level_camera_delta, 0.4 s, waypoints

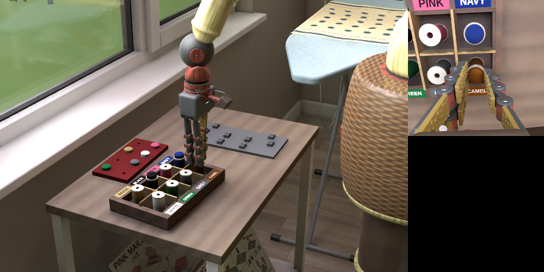R -19 720 1351, 0 100 0, 52 0 86, 23. Camera 1541, 0 44 90, 100 1 0

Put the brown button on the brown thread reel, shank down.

R500500500500500500514
